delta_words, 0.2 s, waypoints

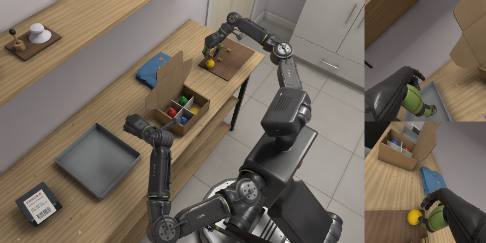R 189 1124 1221, -4 100 -1, -92 -4 -39, 23, tips 15 28 124, 24 66 125, 7 66 126, -10 41 66, -21 39 60. L -161 1017 675, -30 91 29, 65 42 -63, 49, tips 15 -3 124, 15 -90 125, 6 -43 74, -10 -40 66, -22 -39 60. Base. Camera 2015, 2 82 57, 100 -3 0

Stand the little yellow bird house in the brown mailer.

R right 1 down 18 away 1 tipaway 0 close 1t500500500i500500500m500500500r500500500l500500500 L right 0 tipaway 0t500500500i500500501m500500500l500500499 B500500500
